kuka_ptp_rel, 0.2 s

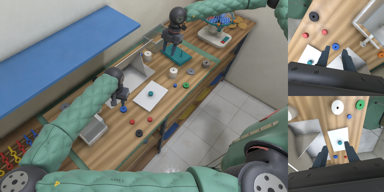R joints 96 48 -102 107 -78 71 -46, 747 -162 259, -6 25 -97, -98 -22 0, 46. L joints 100 53 -112 117 88 -74 8, 686 248 198, 1 0 -100, 82 58 0, 34. Torso joints 775. Base. Camera 206 489 1021, 43 -37 -82, -65 -76 0

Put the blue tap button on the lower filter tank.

R: PTP_REL {A1 -0.71, A2 -0.55, A3 -1.31, A4 0.86, A5 -2.10, A6 1.10, A7 -5.88}
R: GRIP(45.2)
L: PTP_REL {A1 1.06, A2 3.51, A3 -0.53, A4 -0.31, A5 0.73, A6 -0.36, A7 -11.73}
SET_torso({t1 -1.1})
